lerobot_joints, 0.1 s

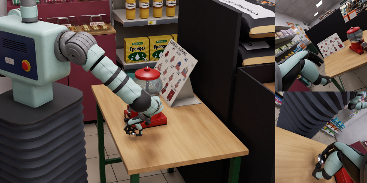R joints 17 47 -43 78 113 -74 -77, 323 -272 20, 0 0 -100, -22 98 0, 14, tips 14 20 90, 14 57 91, 6 36 59. L joints 16 26 33 119 112 -128 34, 404 335 372, 11 -34 -93, -88 41 -25, 44, tips 12 -11 105, 18 -67 105, 3 -68 105. Torso joints 362. Base. Camera -1063 -1230 1037, 75 51 -42, 56 -83 0
{"right_j1.pos": 17.0, "right_j2.pos": 47.4, "right_j3.pos": -43.2, "right_j4.pos": 77.6, "right_j5.pos": 113.0, "right_j6.pos": -74.0, "right_j7.pos": -77.4, "right_grip.pos": 18, "right_thumb_x.pos": 14.0, "right_thumb_y.pos": 19.9, "right_thumb_z.pos": 90.1, "right_index_x.pos": 14.3, "right_index_y.pos": 57.1, "right_index_z.pos": 91.4, "right_middle_x.pos": 5.7, "right_middle_y.pos": 36.3, "right_middle_z.pos": 58.6, "left_j1.pos": 16.3, "left_j2.pos": 26.2, "left_j3.pos": 33.2, "left_j4.pos": 119.0, "left_j5.pos": 111.7, "left_j6.pos": -127.8, "left_j7.pos": 33.7, "left_grip.pos": 54, "left_thumb_x.pos": 12.3, "left_thumb_y.pos": -11.1, "left_thumb_z.pos": 104.7, "left_index_x.pos": 18.2, "left_index_y.pos": -67.2, "left_index_z.pos": 105.1, "left_middle_x.pos": 2.9, "left_middle_y.pos": -67.8, "left_middle_z.pos": 105.3, "t1.pos": 362.1, "forward.pos": 0.0, "left.pos": 0.0, "turn_left.pos": 0.0}

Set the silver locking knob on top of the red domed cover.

{"right_j1.pos": 17.5, "right_j2.pos": 53.3, "right_j3.pos": -42.8, "right_j4.pos": 87.7, "right_j5.pos": 114.8, "right_j6.pos": -75.9, "right_j7.pos": -70.3, "right_grip.pos": 0, "right_thumb_x.pos": 14.2, "right_thumb_y.pos": 24.5, "right_thumb_z.pos": 88.6, "right_index_x.pos": 15.3, "right_index_y.pos": 50.1, "right_index_z.pos": 89.4, "right_middle_x.pos": 5.8, "right_middle_y.pos": 36.3, "right_middle_z.pos": 56.3, "left_j1.pos": 16.3, "left_j2.pos": 26.2, "left_j3.pos": 33.2, "left_j4.pos": 119.0, "left_j5.pos": 111.7, "left_j6.pos": -127.8, "left_j7.pos": 33.7, "left_grip.pos": 54, "left_thumb_x.pos": 12.3, "left_thumb_y.pos": -10.7, "left_thumb_z.pos": 104.7, "left_index_x.pos": 18.2, "left_index_y.pos": -66.8, "left_index_z.pos": 105.0, "left_middle_x.pos": 2.9, "left_middle_y.pos": -67.5, "left_middle_z.pos": 105.2, "t1.pos": 362.2, "forward.pos": 0.2, "left.pos": 0.0, "turn_left.pos": 0.0}
